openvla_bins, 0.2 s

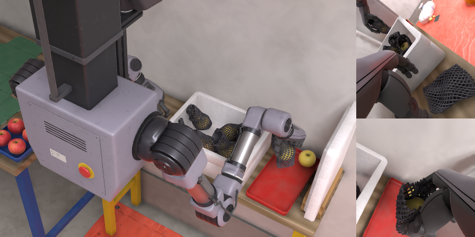R 358 99 1688, -2 74 68, 73 -45 52, 52, tips 15 12 125, 23 78 125, 5 80 125, -12 43 56, -28 41 51. L -92 -25 1878, 12 56 82, -82 -41 40, 82, tips 15 2 124, 25 -95 126, 5 -95 126, -11 -40 66, -27 -38 59. Base. Camera 1376, 3 -73 -69

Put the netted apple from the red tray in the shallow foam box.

113 116 122 129 107 108 99 128 128 128 128 128 128 128 128 128 128 128 128 128 128 128 128 128 128 128 128 128 217 128 128 128 128 128 128 128 128 128 128 128 128 128 128 128 128 128 128
